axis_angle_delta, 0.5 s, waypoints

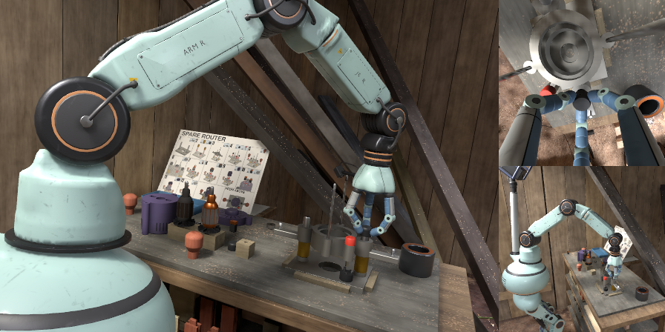R 336 -478 145, 0 1 -100, 42 -91 -1, 20, tips 0 -18 144, 15 9 145, -16 9 145. Base. Camera -543 -317 422, 97 13 -18, 15 -98 9

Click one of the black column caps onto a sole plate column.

position: 0.0 0.0 0.1; rotation: 0.88 0.41 -0.25 0.2; gripper: 2.1; thumb: 0.0 -0.2 0.1; index: 0.2 0.1 0.1; middle: -0.2 0.1 0.1
base: 0.0 0.0 0.0
